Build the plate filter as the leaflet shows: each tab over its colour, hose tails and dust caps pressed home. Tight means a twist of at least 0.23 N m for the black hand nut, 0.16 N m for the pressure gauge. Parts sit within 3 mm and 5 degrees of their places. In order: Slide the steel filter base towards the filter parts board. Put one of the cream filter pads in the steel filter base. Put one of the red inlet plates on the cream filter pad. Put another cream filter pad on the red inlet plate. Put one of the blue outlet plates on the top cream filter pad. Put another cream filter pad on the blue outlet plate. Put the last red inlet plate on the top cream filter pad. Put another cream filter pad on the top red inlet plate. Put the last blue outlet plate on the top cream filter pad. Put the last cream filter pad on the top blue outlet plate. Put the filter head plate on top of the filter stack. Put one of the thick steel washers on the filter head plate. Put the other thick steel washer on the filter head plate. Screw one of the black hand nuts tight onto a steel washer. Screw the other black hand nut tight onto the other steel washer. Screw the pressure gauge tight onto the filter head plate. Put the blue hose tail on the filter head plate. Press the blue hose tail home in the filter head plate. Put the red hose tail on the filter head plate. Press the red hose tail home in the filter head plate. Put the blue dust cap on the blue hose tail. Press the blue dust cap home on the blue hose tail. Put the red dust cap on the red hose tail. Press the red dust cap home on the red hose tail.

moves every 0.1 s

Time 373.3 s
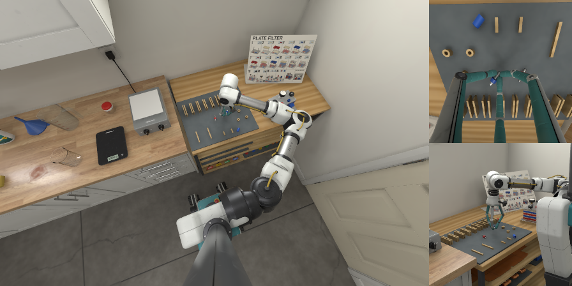C569 R513729389499600505402497522006t500484699i506501699m494501699e592668337

R544444504512548510500e547478467
R557450506512556513500e554478457
R567456508511562516500
R572458509510564519500
R575461509509564523500
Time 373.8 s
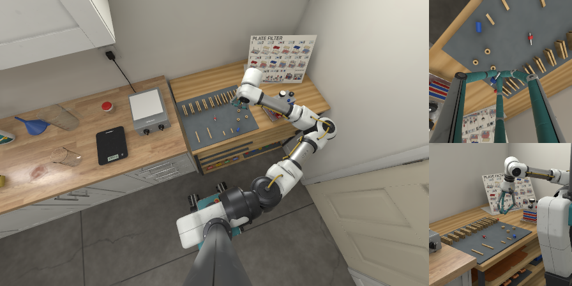C569 R534710394492597524444476579006t500484699i506501699m494501699e611660322

R576463508509562525500
R577468506510558528500
R577473503512554530500
R578481500515547532500e540471401
R579488496518542533500e533474393
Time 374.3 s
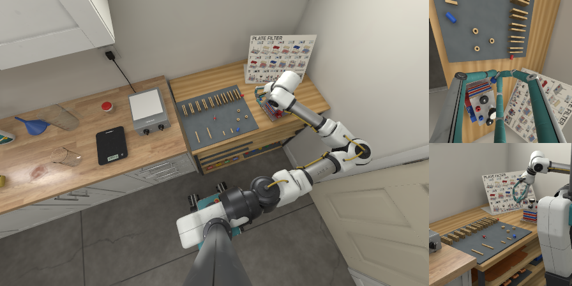C569 R563699399485587547525458587006t500484699i506501699m494501699e629651293

R580497492522535535500
R580503490525530536500
R580508487526524537500e506499400
R579510487527521538500
R577512488526517539500
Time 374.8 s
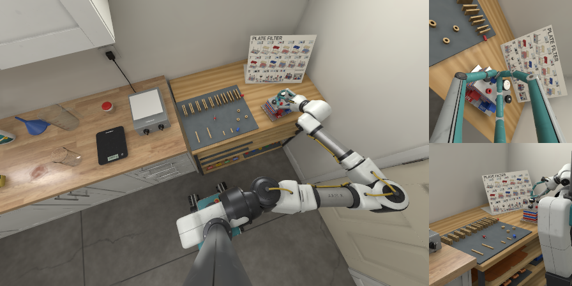C569 R593698399475558578576462553006t500484699i506501699m494501699e635646253

R572514491526514539500
R561516498524511536500
R547518506523509532500
R527521516520506526500
R510523523517503521500
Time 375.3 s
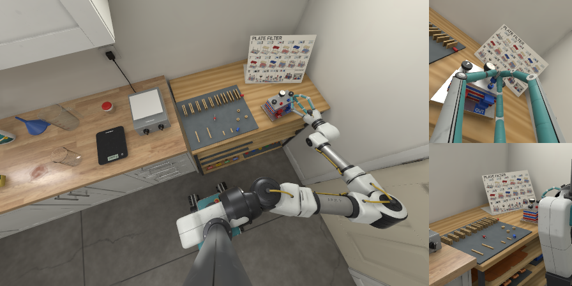C569 R615702400469517594594490533006t500484699i506501699m494501699e634651248

R500519523513502515500
R495514518509501510500
R495507511
hold
hold
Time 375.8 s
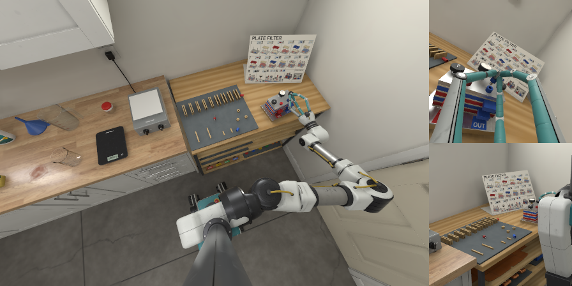C569 R615707407469501595595500531006t500484699i506501699m494501699e635657258

R498498500501501500500
hold
hold
R499498499500500500500
hold
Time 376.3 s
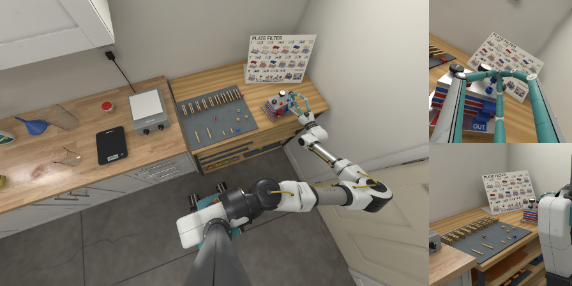C569 R615707407470500595595500530006t500484699i506501699m494501699e635657259

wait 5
R498499499
hold
hold
hold
hold
R499499500
R500500500501500499500
R501501499502500497500
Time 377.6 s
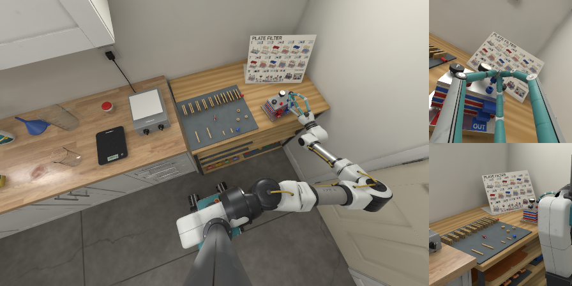C569 R615707407470500595595499530006t500484699i506501699m494501699e635657259

R501502499502500496500e500503504
R500503498
R500504499
R500505499
R499506499
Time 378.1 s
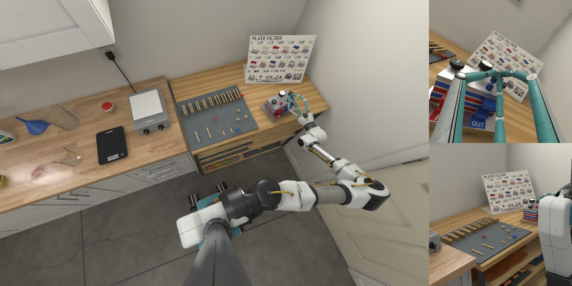C569 R615710407470500595595496530006t500484699i506501699m494501699e635658260

R499506499
R499505499
R499506499
R499496500
R498493499
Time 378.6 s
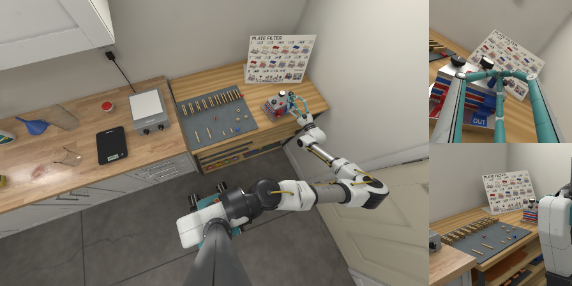C569 R615711407470500595595496530006t500484699i506501699m494500699e635659261

hold
hold
hold
hold
R499497499
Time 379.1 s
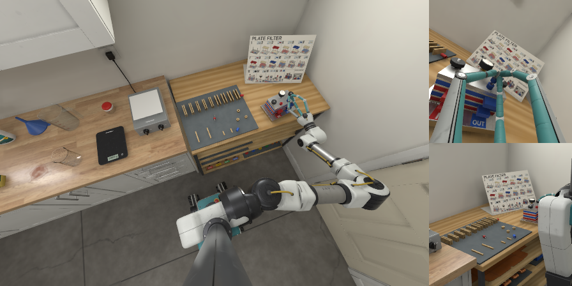C569 R615710407470500595595496530006t500484699i506501699m495501699e635658260

R499495499
R499493499
R500491499
R500491499
R500493499
